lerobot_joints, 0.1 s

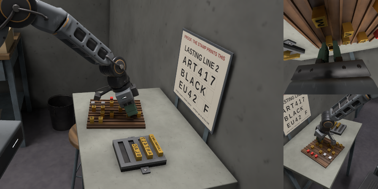R joints -29 36 95 -21 28 43, 562 246 903, 40 3 -92, -6 100 1, 16. Torso joints 477. Camera 512 -533 1369, 9 89 -45, 99 -6 8
{"j1.pos": -29.3, "j2.pos": 36.4, "j3.pos": 95.2, "j4.pos": -20.9, "j5.pos": 28.5, "j6.pos": 42.8, "grip.pos": 17, "t1.pos": 477.0}

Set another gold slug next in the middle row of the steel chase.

{"j1.pos": -29.3, "j2.pos": 36.4, "j3.pos": 95.2, "j4.pos": -20.9, "j5.pos": 28.5, "j6.pos": 42.8, "grip.pos": 0, "t1.pos": 477.0}
